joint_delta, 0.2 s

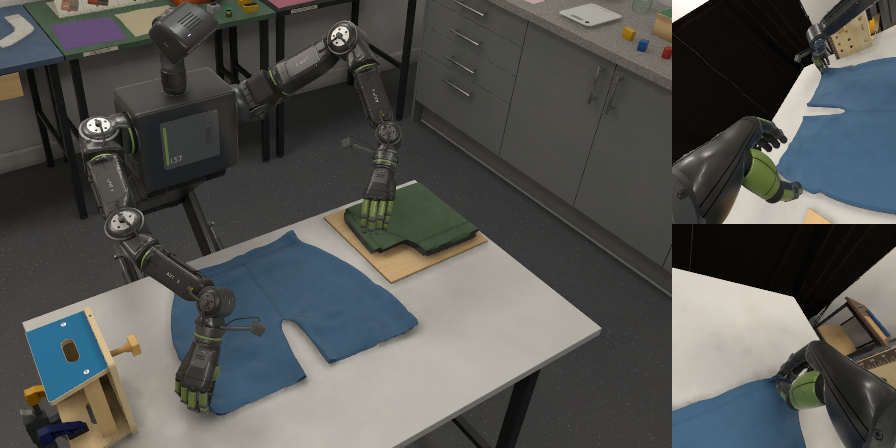R joints 78 13 -75 33 35 -74 76, 716 -271 39, 3 -3 -100, 64 -77 4, 0, tips 17 47 121, 20 61 126, 4 57 124, -12 53 122, -28 54 109. L joints -34 139 8 96 21 28 92, 540 272 196, 17 -17 -97, -69 69 -24, 62, tips 15 -8 125, 21 -85 125, 4 -85 125, -13 -86 121, -28 -88 109. Torso joints 319. Base. Camera 1663 -645 1315, -64 46 -62, 56 83 5

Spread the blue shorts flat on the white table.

R496486502454498533486500t502519490i499480492m501494497r500500500 L500500500500500500500501t500500500i500500500m500500500r500500500l500501500 B500500500
